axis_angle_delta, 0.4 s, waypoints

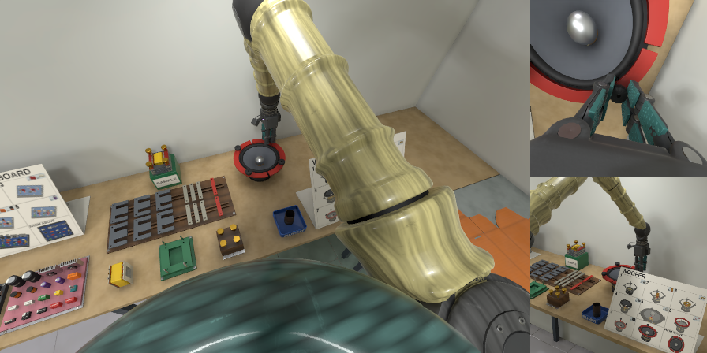R 860 -299 129, 0 0 -100, 100 0 0, 23. Base. Head -19 52. Camera 122 -26 847, 58 -20 -79, -33 -94 0

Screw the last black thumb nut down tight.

position: 0.0 0.0 0.0; rotation: 0.16 0.26 0.95 0.4; gripper: 3.7
base: 0.0 0.0 0.0
head: 0.3 -0.1
